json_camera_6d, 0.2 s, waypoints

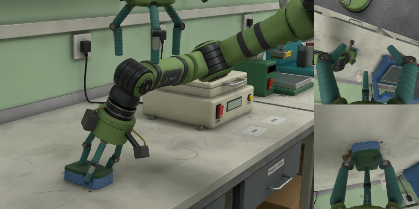R -140 141 1062, -40 85 34, -13 31 -94, 51. L -12 -79 829, -1 97 25, 15 25 -96, 102. Camera 436, 1 -97 -25
{"right": {"position": [-0.140, 0.141, 1.062], "rotation": [0.905, 0.424, 0.016, -0.129, 0.310, -0.942], "gripper": 0.051}, "left": {"position": [-0.012, -0.079, 0.829], "rotation": [0.988, -0.027, 0.149, 0.151, 0.253, -0.956], "gripper": 0.102}}

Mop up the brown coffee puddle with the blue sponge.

{"right": {"position": [-0.106, 0.133, 1.102], "rotation": [0.910, 0.414, 0.014, -0.129, 0.316, -0.940], "gripper": 0.050}, "left": {"position": [-0.012, -0.079, 0.829], "rotation": [0.988, -0.026, 0.150, 0.152, 0.252, -0.956], "gripper": 0.102}}
